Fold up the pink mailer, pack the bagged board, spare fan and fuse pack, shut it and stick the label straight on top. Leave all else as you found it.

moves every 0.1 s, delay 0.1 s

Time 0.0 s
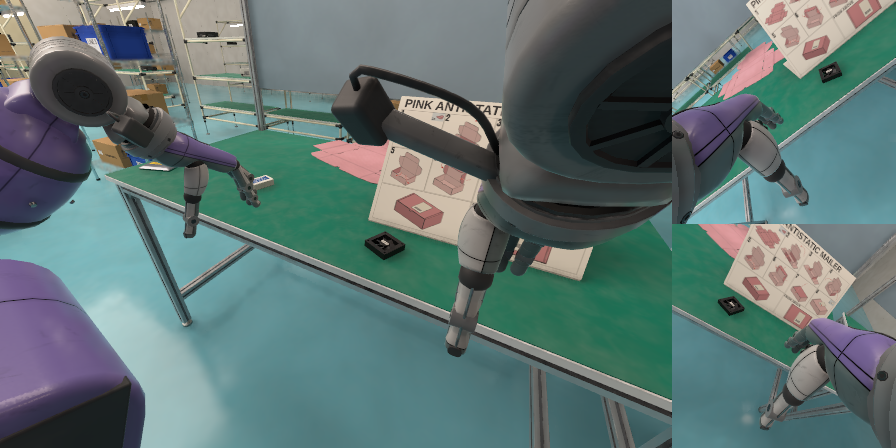C532 R530540296500600500559500581096t515488623i521606624m504606625r487607622e583494242 L454550347500600500441500419096t515512623i521394624m504394625r487393622e390545294 E536533

hold
R500498500 L500498500
R500493500e500499501 L500493500e501496501
R500487499e500495501 L500487500e501491501
R499481499e500489501 L500481500e501485501
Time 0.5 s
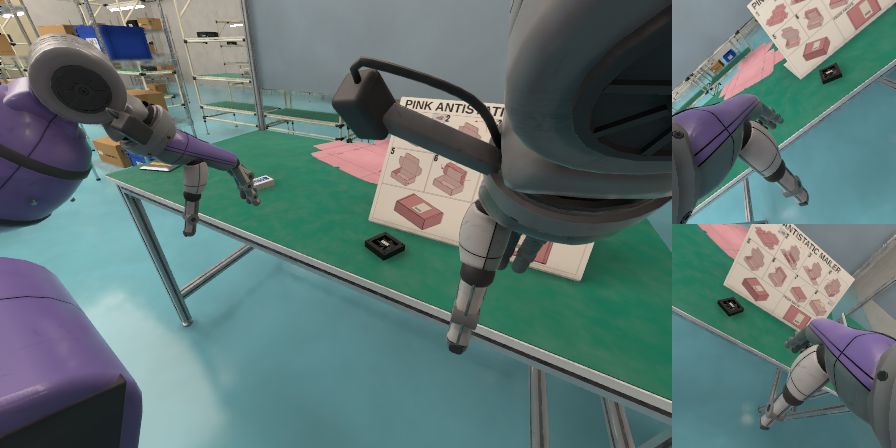C532 R530540296500600500559500581096t515488623i521606624m504606625r487607622e583495242 L455550348500600500441500420096t515512623i521394624m504394625r487393622e390546294 E536533

R500477500e499484499 L499477499e501480501
R500472500e498481498 L500472500e500476502
R500473500e498481498 L500473500e500476502
R500475500e498481498 L500475500500500500500e500477501
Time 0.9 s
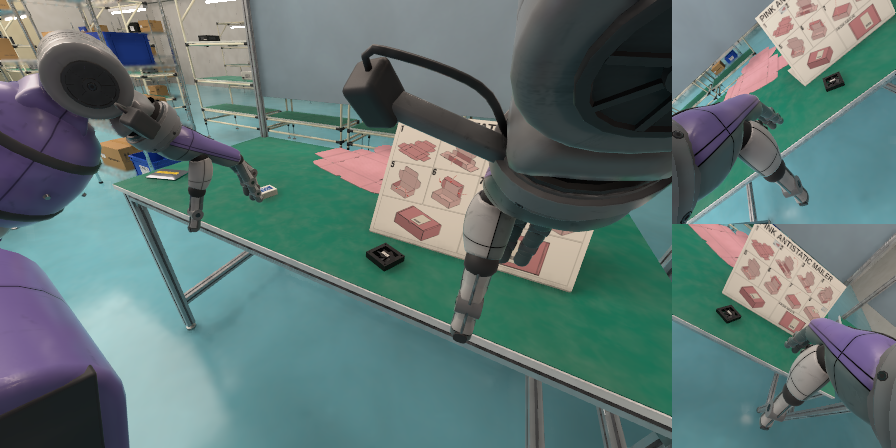C532 R531538297500600500559500581096t515488623i521606624m504606625r487607622e584498244 L456548349500600500441500420096t515512623i521394624m504394625r487393622e392547297 E536533

R500476500501500499500e498480498 L500476500e500477500
R500478500e499481498 L500478500e499478499
R500478500e499480498 L500477500e499478499
R500475500e498478497 L500475500e500476500
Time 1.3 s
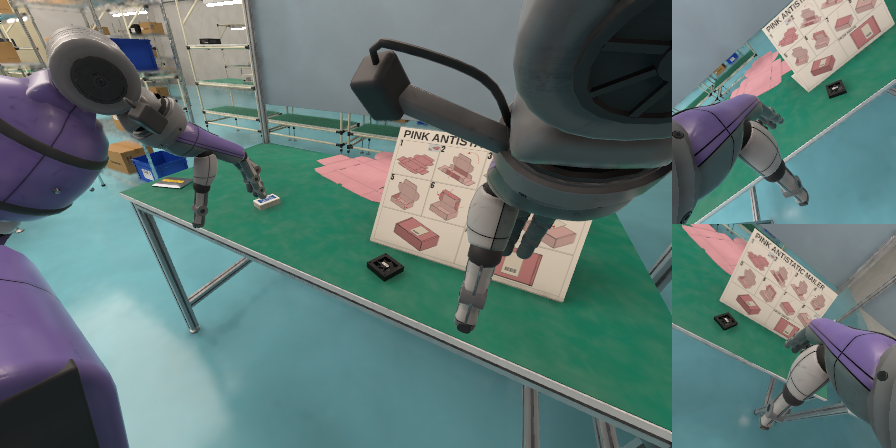C532 R532538299501600501559499581096t515488623i521606624m504606625r487607622e585499245 L457548351500600500441500419096t515512623i521394624m504394625r487393622e393547299 E536533

R500475500e498478497 L500475500501500500500e500476500
R500477500e499479497 L500477500e499478500
R500479500e499481497 L500478500e500478500
R500479500e499481497 L500479500e500479500
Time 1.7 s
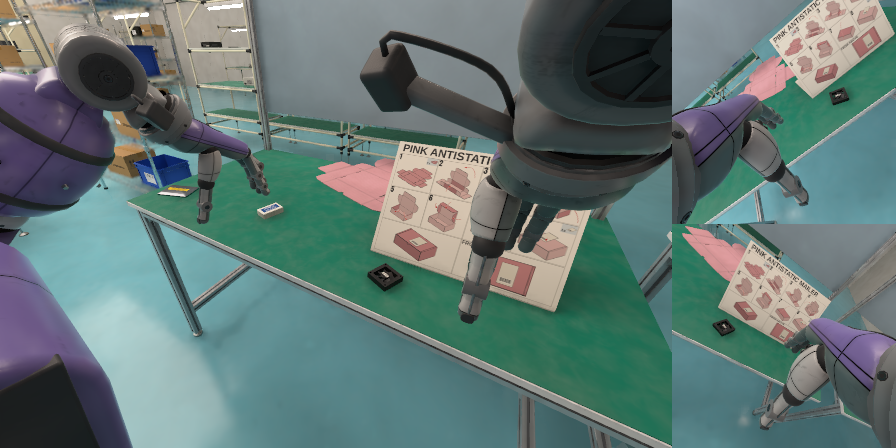C532 R534537301501600501559499581096t515488623i521606624m504606625r487607622e585499245 L458547353500600501441501419096t515512623i521394624m504394625r487393622e394546301 E536533

R500480500e499481497 L500480500e500479499
R500479500e499480497 L500480500e500478499
R500478501e498480497 L500478500e500477499
R500479501e498480497 L500479500e500477499
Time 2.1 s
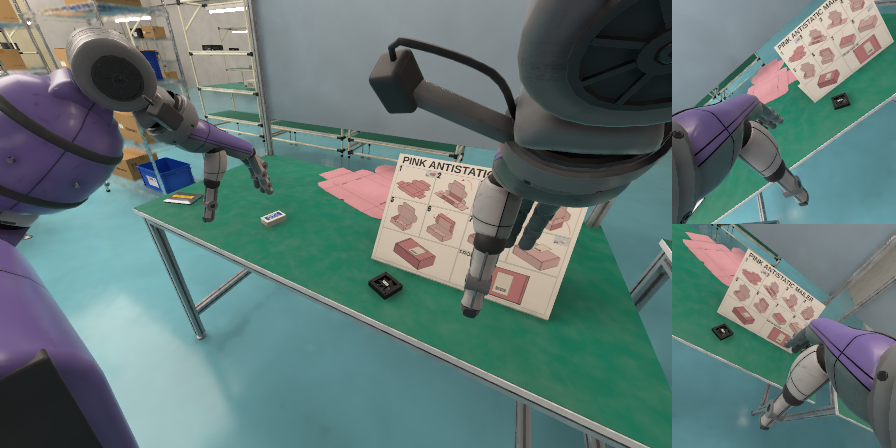C532 R535538302501600501559499581096t515488623i521606624m504606625r487607622e586500246 L459548354500600501441501419096t515512623i521394624m504394625r487393622e396546302 E536533

R500485500e499483497 L500484500499500500500e500481498
R500492500499500501500e500489498 L501492501e501488498
Re501496499 Le502497500
R501501501
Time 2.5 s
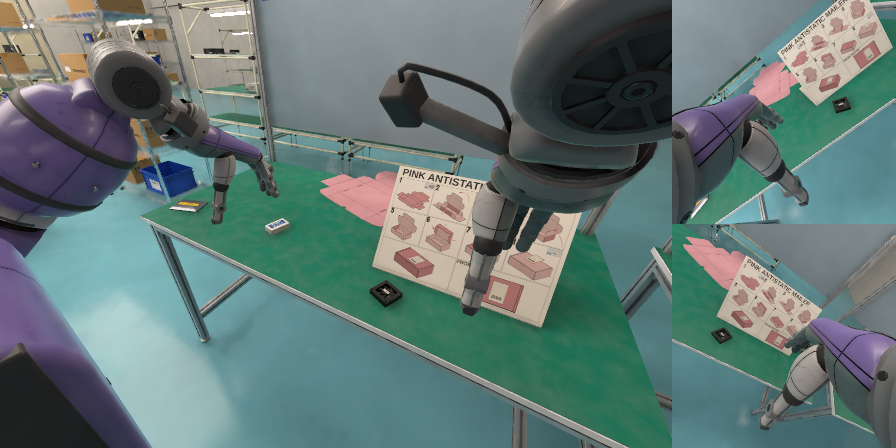C532 R537541305500600500559500581096t515488623i521606624m504606625r487607622e587502247 L461551357500600500441500419096t515512623i521394624m504394625r487393622e397547304 E536532

hold
hold
R500499499
L500500500
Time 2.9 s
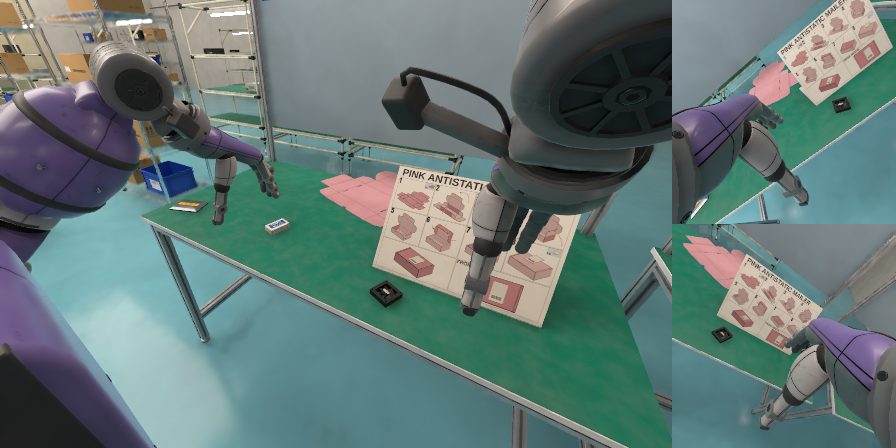C532 R537541305500600500559500581096t515488623i521606624m504606625r487607622e587502247 L461551357500600500441500419096t515512623i521394624m504394625r487393622e398548304 E536533

R499502499499499501500
R496507498497498503500
R491514496494497506500
R486521493491496510500e504512502
R481526489488494515500e506516501
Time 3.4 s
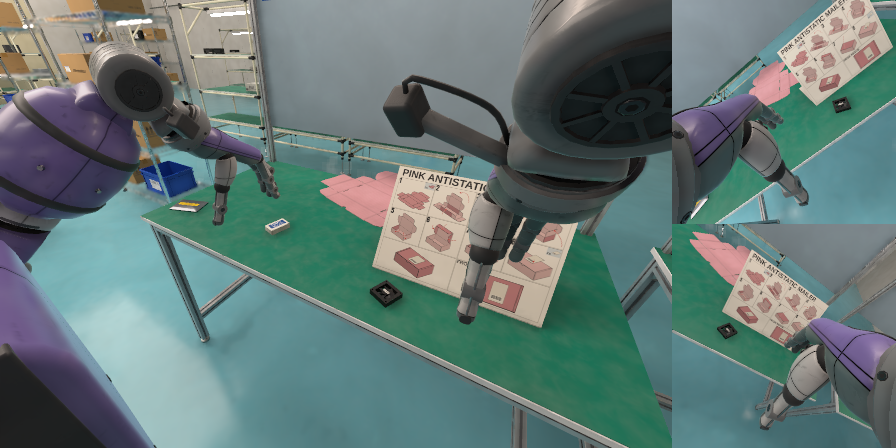C532 R535544304495600496557506582096t515488623i521606624m504606625r487607622e588504248 L461551357500600500441500419096t515512623i521394624m504394625r487393622e398548304 E536533

R476530485485493519500e507520501
R471531481482492523500e508525501
R465531477481493527500e508530501
R460527474479494532500e509534499
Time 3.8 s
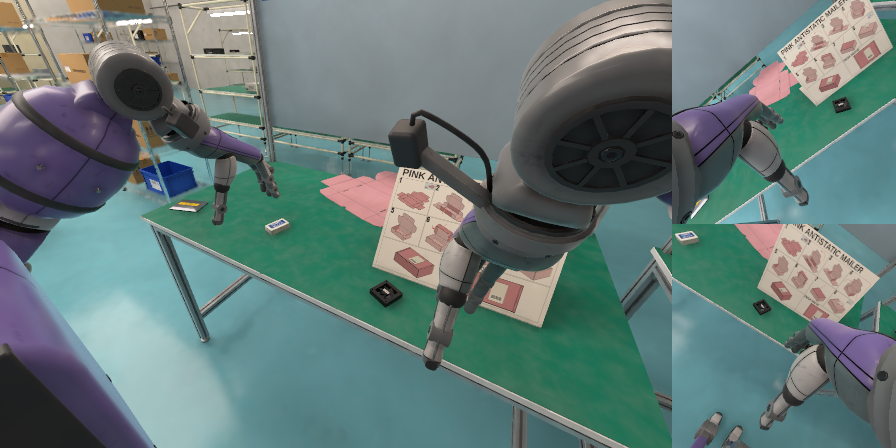C532 R524556297472593474544536582096t515488623i521606624m504606625r487607622e590512248 L461551357500600500441500419096t515512623i521394624m504394625r487393622e398548304 E536533

R456520472478496536500e508538498
R454510472477498541500e507543496
R454501475475502545500e507548493
R458491483474507547500e505550490
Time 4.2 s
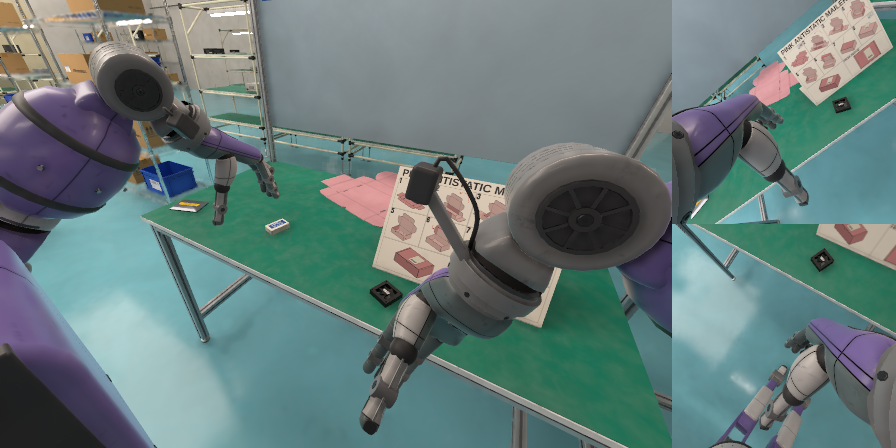C532 R505563285436557448511573568096t515488623i521606624m504606625r487607622e593528248 L461551357500600500441500419096t515512623i521394624m504394625r487393622e398548304 E536533

R465483494473512547500e503551487
R473479507471518547500e501553484
R485475524468525545500e499550481
R496471542461532542500e497543482
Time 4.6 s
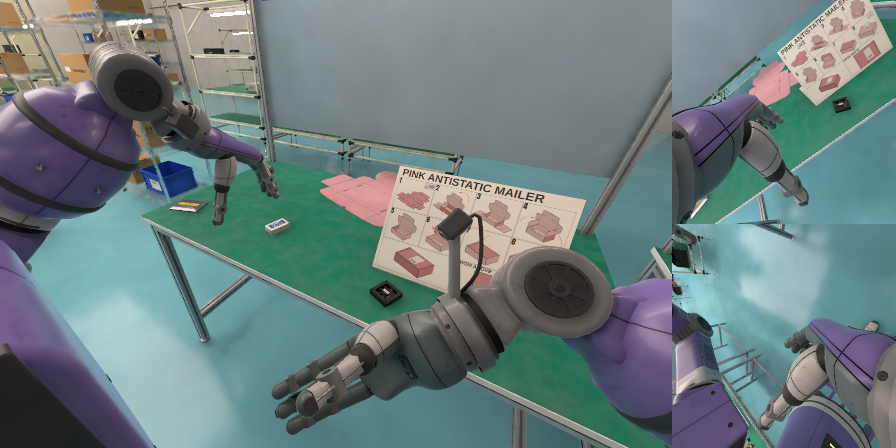C532 R489554282413486452464585540096t515488623i521606624m504606625r487607622e595548243 L461551357500600500441500419096t515512623i521394624m504394625r487393622e398548304 E536533

R508469556455534538500e496533484
R520476562450533535500e496527487
R530491562448531533500e495524488
R538510560445529533500e495524487
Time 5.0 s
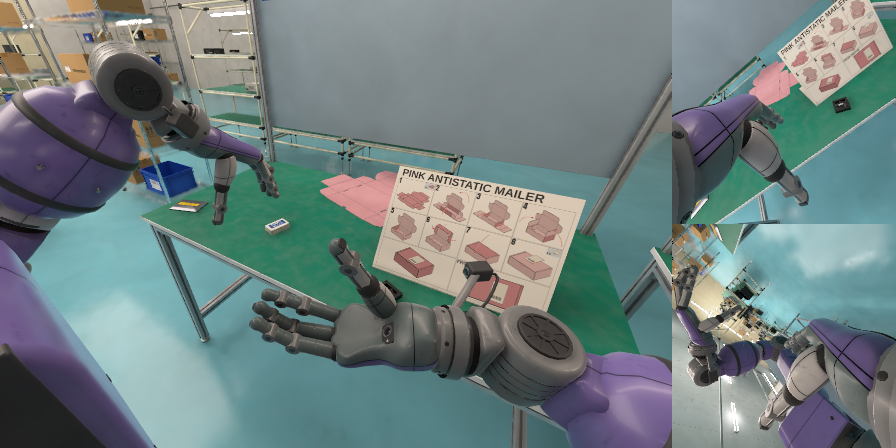C532 R492541305430430516432572516096t515488623i521606624m504606625r487607622e593562237 L461551357500600500441500419096t515512623i521394624m504394625r487393622e398548304 E536533

R541528552444527533500
R541546541443525532500
R538561528442524531500e493521486
R533572513442523530500
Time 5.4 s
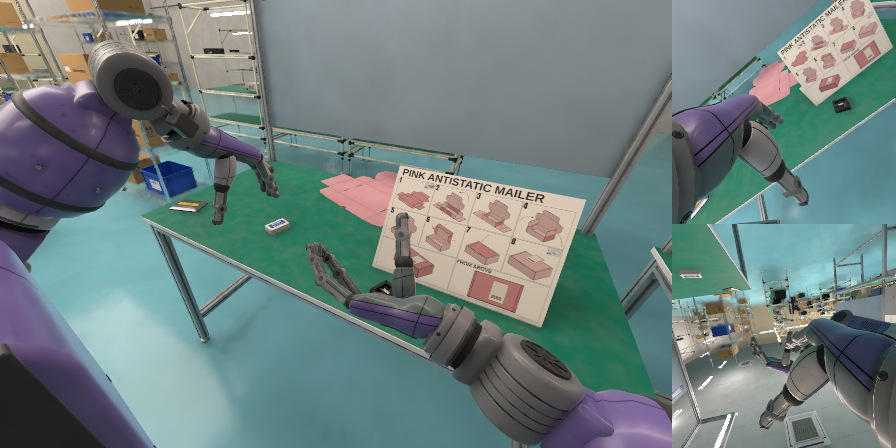C532 R510551329481451585408540502096t515488623i521606624m504606625r487607622e591571232 L461551357500600500441500419096t515512623i521394624m504394625r487393622e398548304 E536533

R526576498443521528500
R520569489447520526500e492515492
R514553487452518523500e491511500
R508537487456516521500e490507508
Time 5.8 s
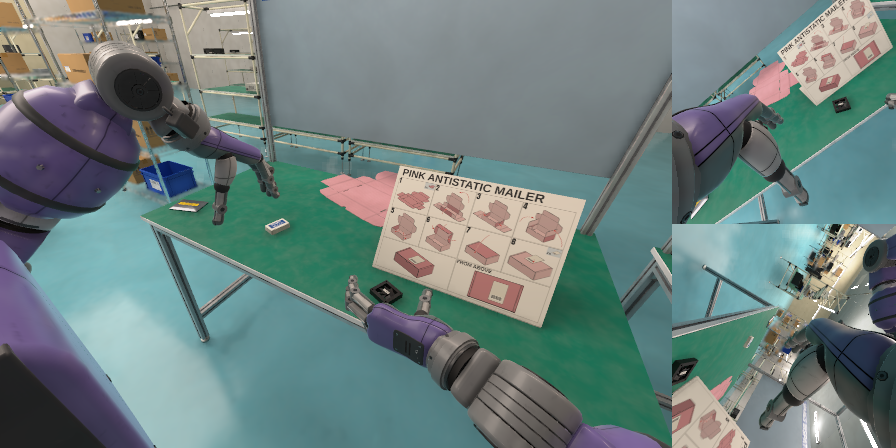C532 R522583330515526595401505514096t515488623i521606624m504606625r487607622e588578227 L461551357500600500441500419096t515512623i521394624m504394625r487393622e398548304 E536533

R504526485459515519500e490503512
R500519481462514517500e490502511
R497513478466511515500e491501510
R496508476469509513500e492501509
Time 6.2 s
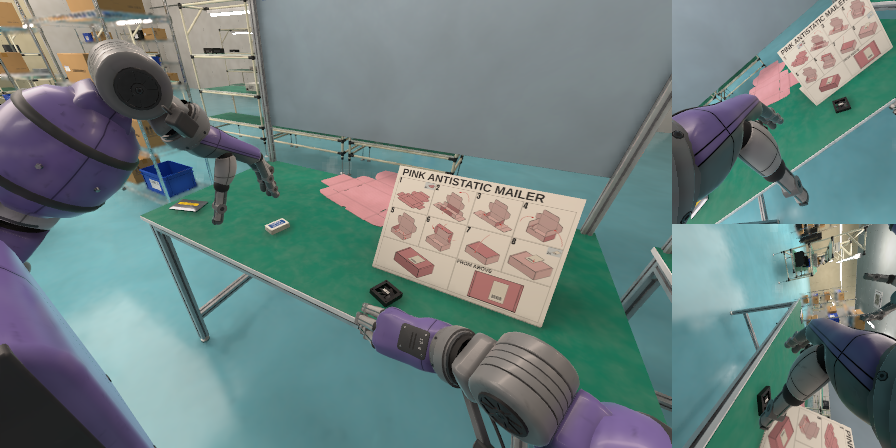C532 R524598322517578560407492537096t515488623i521606624m504606625r487607622e584580231 L461550357500600500441500419096t515512623i521394624m504394625r487393622e398547304 E536533

R495504475471507511500e493501509
R494501476475505509500e494501508
R495499479479503507500e494500507
R496498482483503505500e495500505
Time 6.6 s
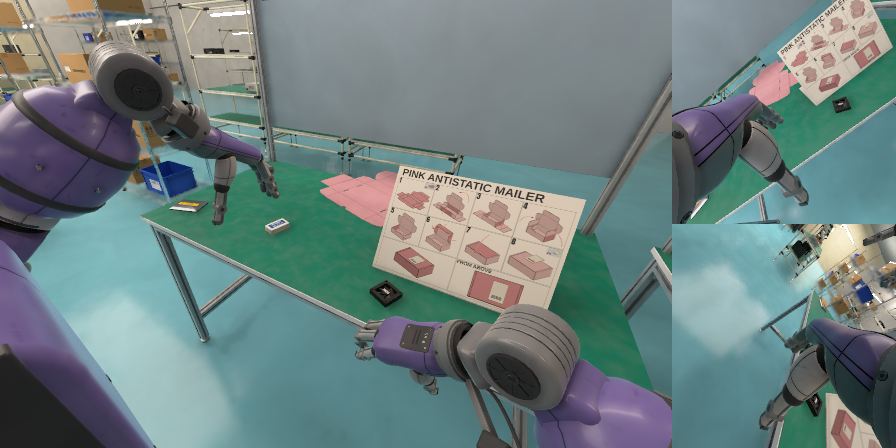C532 R522601311507597523413494549096t515488623i521606624m504606625r487607622e581581234 L461551357500600500441500419096t515512623i521394624m504394625r487393622e398548304 E536533

R497497485486502504500e496500505
R497498489490501503500e497500504
R499498493494500502500e498500502
R500499497497500501500
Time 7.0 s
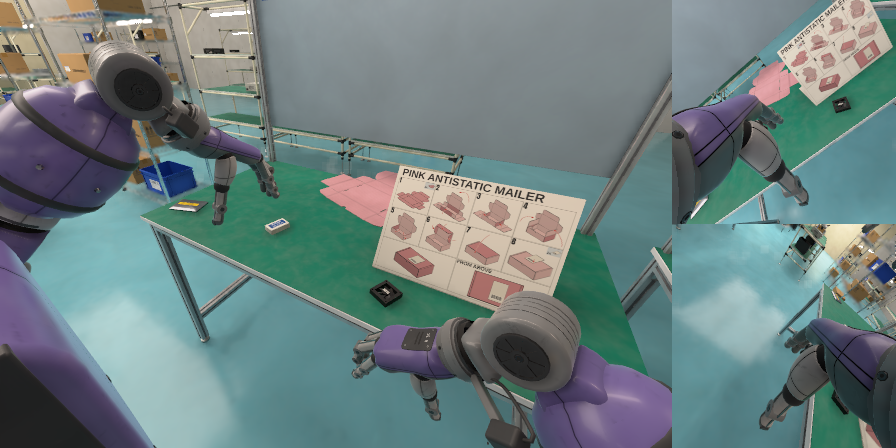C532 R520600303501600503415499552096t515488623i521606624m504606625r487607622e579581236 L461551357500600500441500419096t515512623i521394624m504394625r487393622e398548304 E536533

hold
hold
hold
E488506
E462518
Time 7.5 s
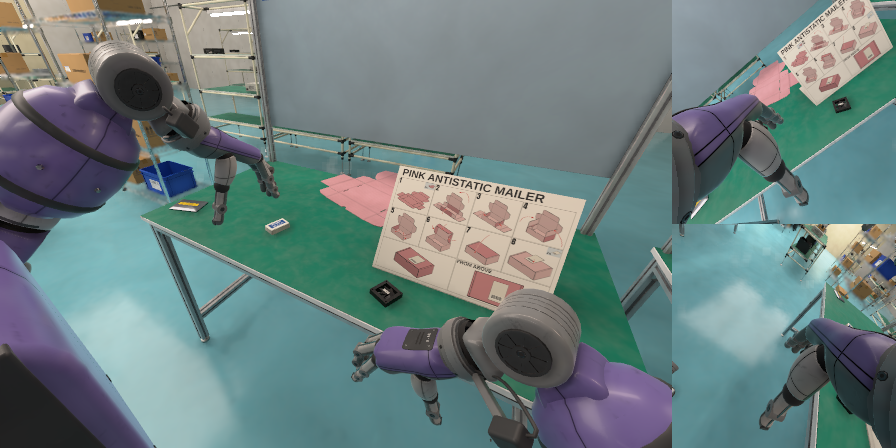C532 R520600302500600500415500552096t515488623i521606624m504606625r487607622e579581236 L461551357500600500441500419096t515512623i521394624m504394625r487393622e398548304 E536533

E428535
E399549
E386555
E394551
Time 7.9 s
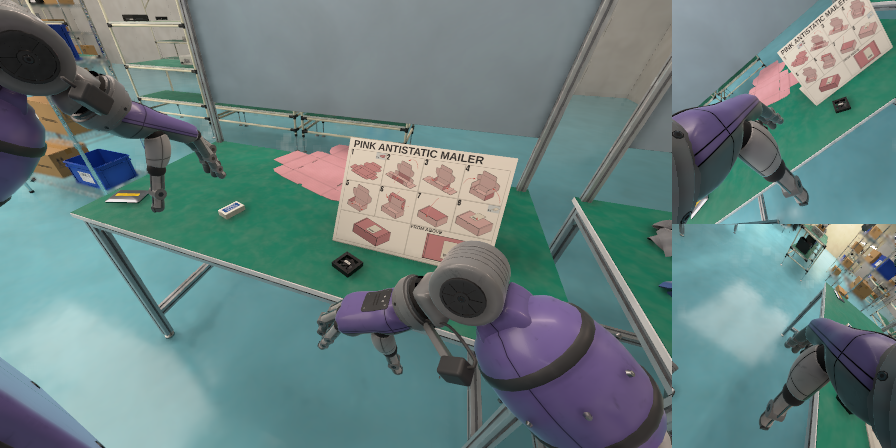C538 R503598307500600500405500532096t515488623i521606624m504606625r487607622e576579255 L434549347500600500460500408096t515512623i521394624m504394625r487393622e384546281 E523539

E422537
hold
hold
hold
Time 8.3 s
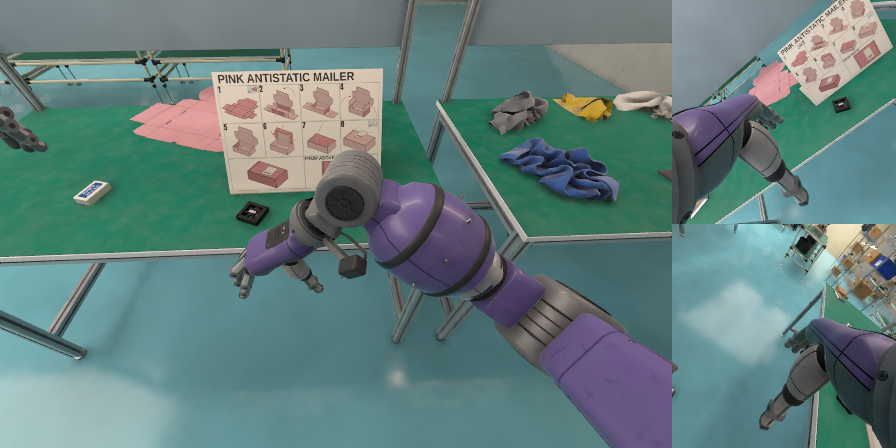C549 R475595306500600500400500494096t515488623i521606624m504606625r487607622e561576285 L396546318500600500497500400096t515512623i521394624m504394625r487393622e374543238 E501549

hold
hold
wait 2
R515500500t500505501i500495501m500494500r500494500
R532500500t500511501i500489501m500489500r500489500
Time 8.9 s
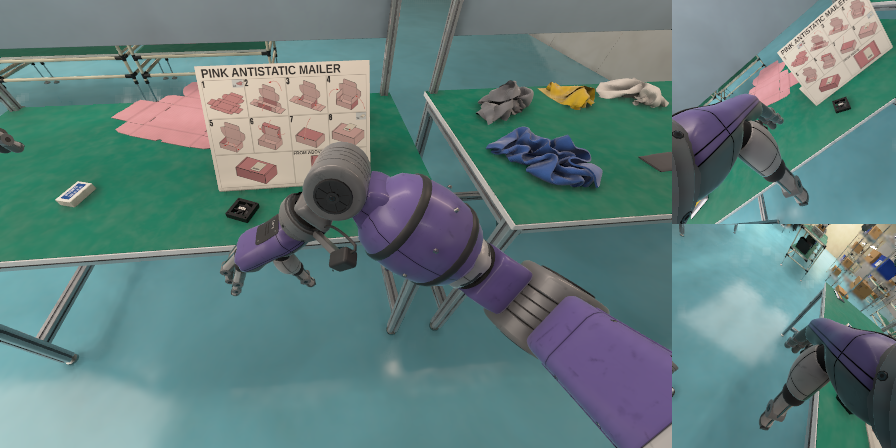C549 R473594306500600500400500492096t515488623i521606624m504606625r487607622e560576287 L394545315500600500499500400096t515512623i521394624m504394625r487393622e374542235 E500550

R548500500t500508501i500488501m500488500r500488500
R553500500t500506500i500495500m500495500r500495500
R557500500r500496500
R558500500t500511501i500495500m500498500
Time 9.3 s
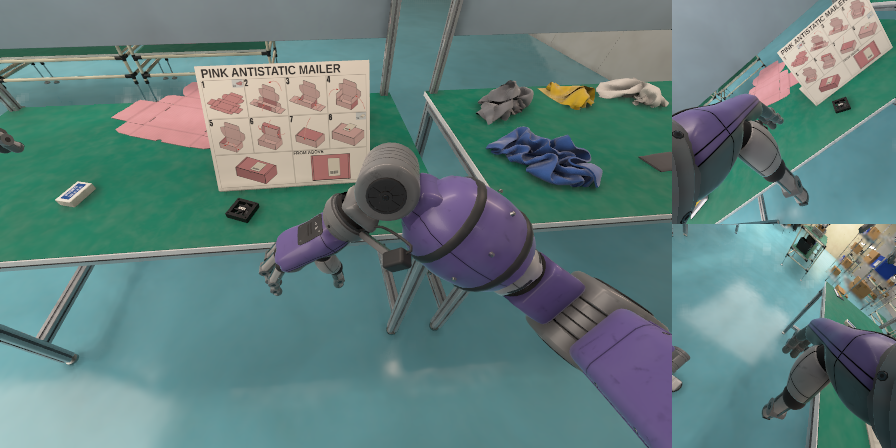C549 R490594306499600500400499492081t515498624i521594626m504595625r488595622e575575282 L394545315500600500499500400096t515512623i521394624m504394625r487393622e374542235 E500550

R556500500t500502500i500498500r500498500
R555500501t500508500i500496500m500497500
R547500500500500499500t500498500i500501500
R537500500t500498500
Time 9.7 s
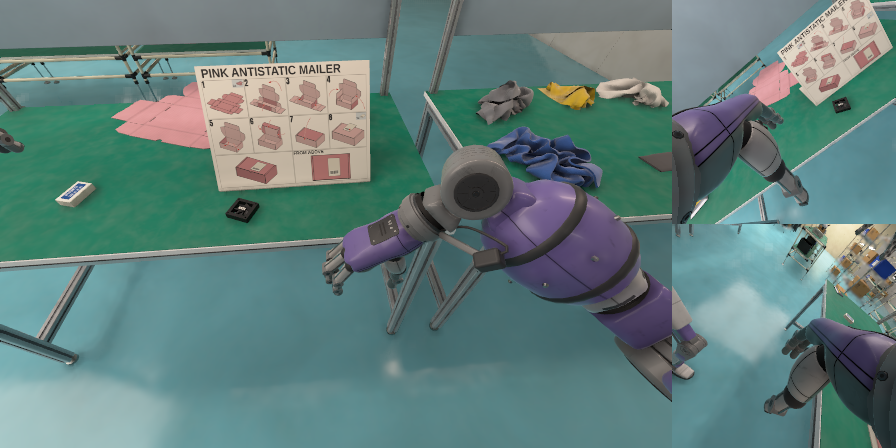C549 R513594306499600500400499492073t515504625i521591626m504593625r488593622e594571271 L394545315500600500499500400096t515512623i521394624m504394625r487393622e374542235 E500550

R521500500
hold
hold
hold
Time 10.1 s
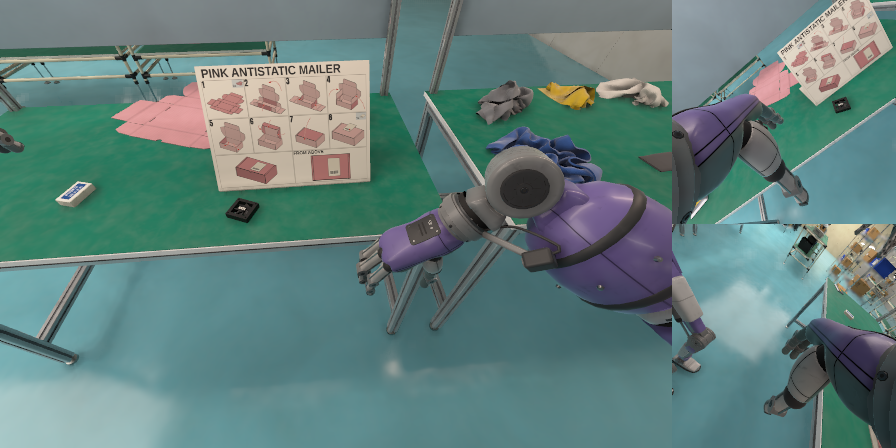C549 R523594306500600500400500492074t515503625i521591626m504592625r488593622e601568266 L394545315500600500499500400096t515512623i521394624m504394625r487393622e374542235 E500550

hold
B501502500
B502505500
B504507500
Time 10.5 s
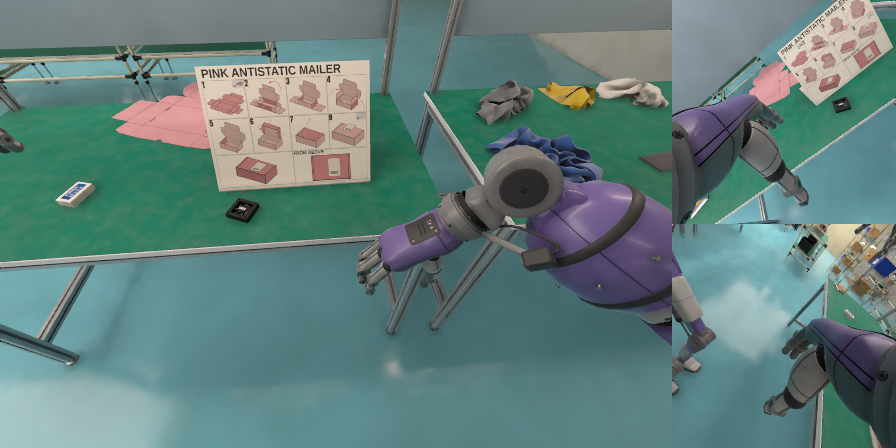C549 R523594306500600500400500492074t515502625i521592626m504592625r488593622e600568266 L394545315500600500499500400096t515512623i521394624m504394625r487393622e374542235 E500550

B505510500
B507512500
B508514500
B509516500
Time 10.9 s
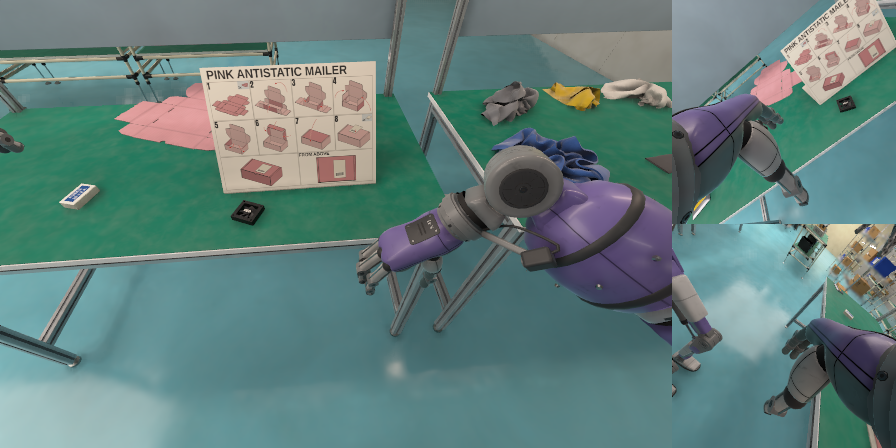C549 R523594306500600500400500492074t515502625i521592626m504592625r488593622e601568265 L394545315500600500499500400096t515512623i521394624m504394625r487393622e374542235 E500550

B510519501
B511521501
B512523500
B513525500
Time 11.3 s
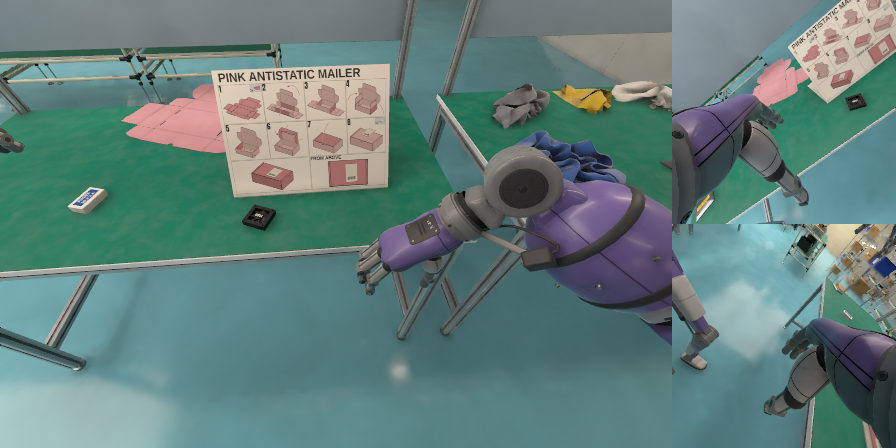C549 R523594306500600500400500492074t515502625i521592626m504592625r488593622e602568265 L394545315500600500499500400096t515512623i521394624m504394625r487393622e375542235 E500550

B515528500
B515529500
B516531500
B517533501
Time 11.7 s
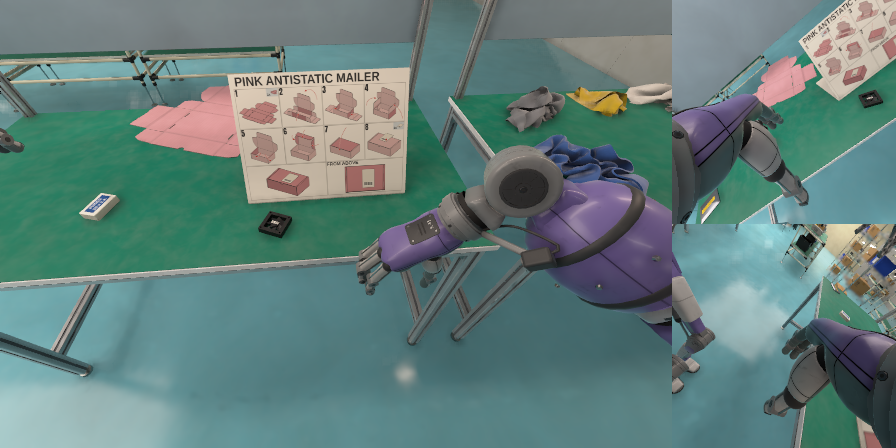C549 R523594306500600500400500492074t515502625i521592626m504592625r488593622e602568265 L394545315500600500499500400096t515512623i521394624m504394625r487393622e375542234 E500550

B519534501
B519535501
B520537500
B520539500
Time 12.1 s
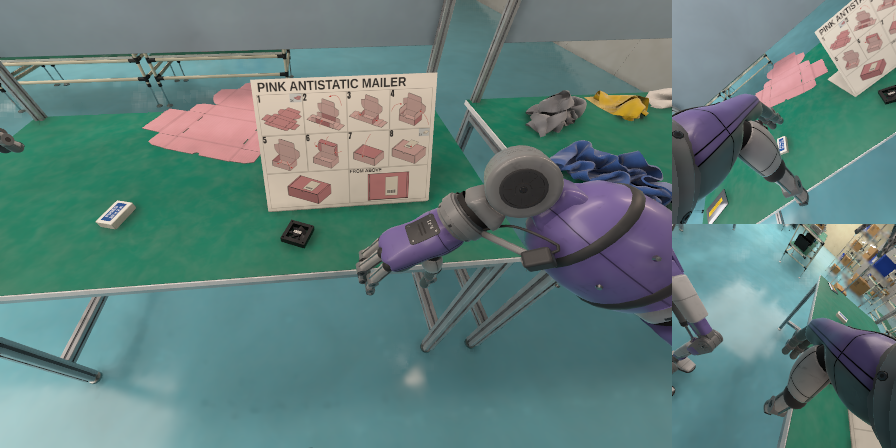C549 R523594306500600500400500492074t515502625i521592626m504592625r488593622e602568265 L394545315500600500499500400096t515512623i521394624m504394625r487393622e375542234 E500550

B521539500
B521540501
B522541501
B522541501
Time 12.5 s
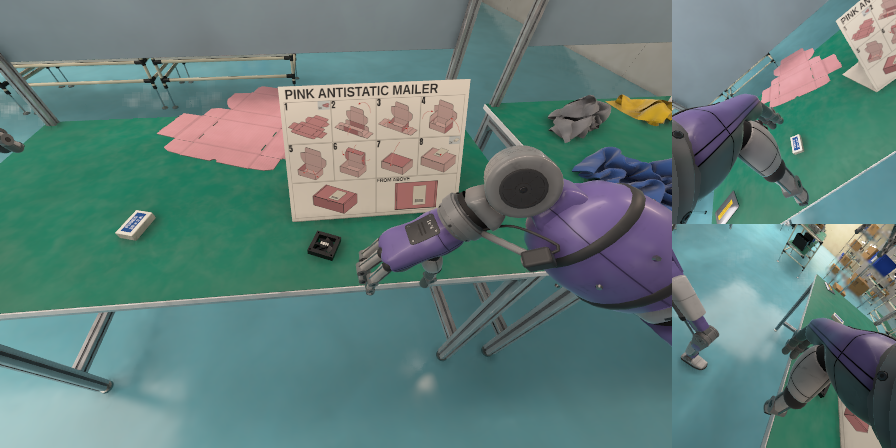C549 R523594306500600500400500492074t515502625i521592626m504592625r488593622e602568265 L394545315500600500499500400096t515512623i521394624m504394625r487393622e376542234 E500550

B522542500
B523543500
B523543500
B523543501
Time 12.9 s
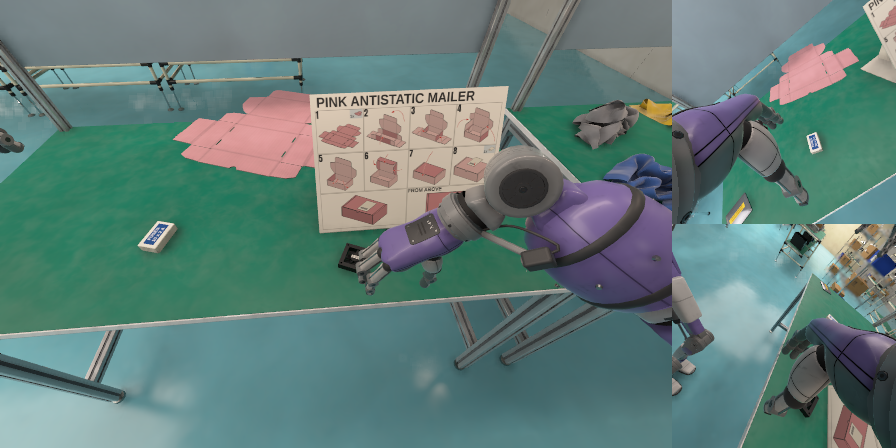C549 R523594306500600500400500492074t515502625i521592626m504592625r488593622e603568265 L394545315500600500499500400096t515512623i521394624m504394625r487393622e376542234 E500550

B523543501
B523542501
B523543500
B522542500
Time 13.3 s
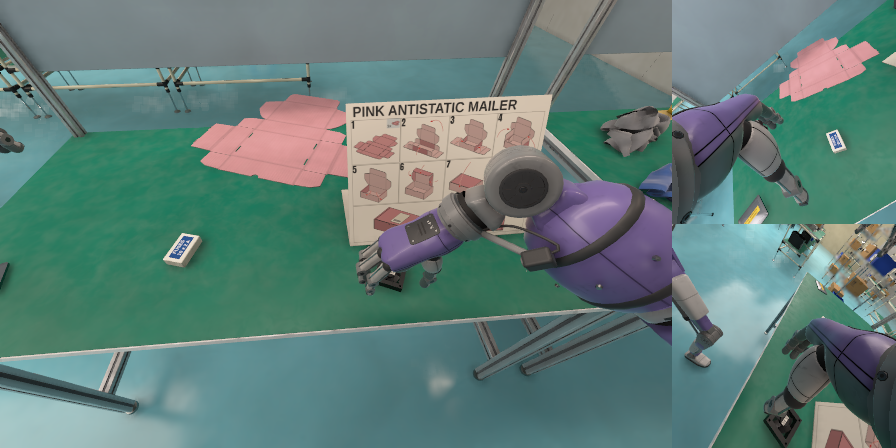C549 R523594306500600500400500492074t515502625i521592626m504592625r488593622e603568265 L394545315500600500499500400096t515512623i521394624m504394625r487393622e376542234 E500550

B522542500
B521540501
B521540501
B521539501
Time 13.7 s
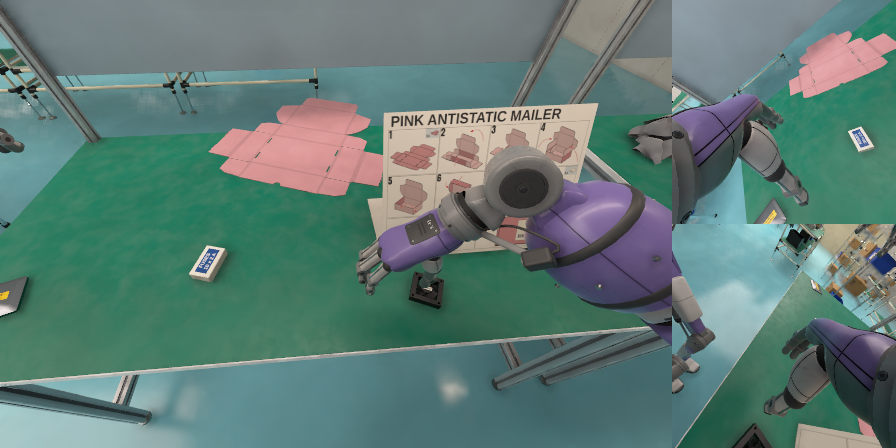C549 R523594306500600500400500492074t515502625i521592626m504592625r488593622e602568265 L394545315500600500499500400096t515512623i521394624m504394625r487393622e376542234 E500550

B520537500
B519536500
B518534500
B518533501
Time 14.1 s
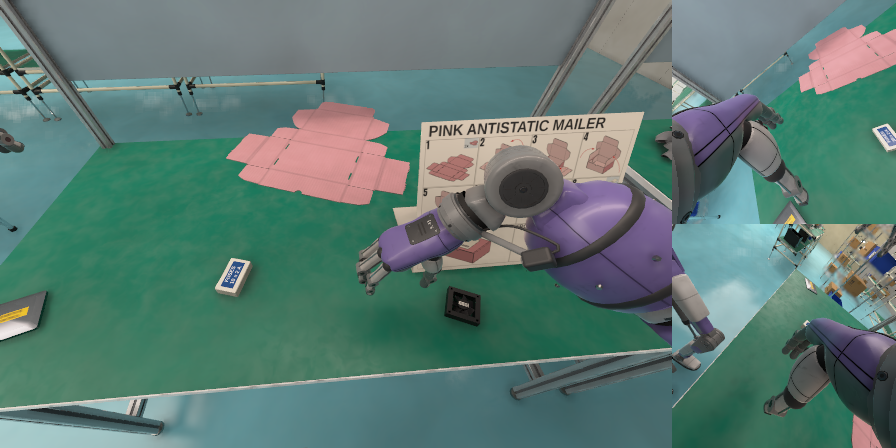C549 R523594306500600500400500492074t515502625i521592626m504592625r488593622e602568265 L394545315500600500499500400096t515512623i521394624m504394625r487393622e375542234 E500550

B517532501
B516530500
B515528500
B514526500
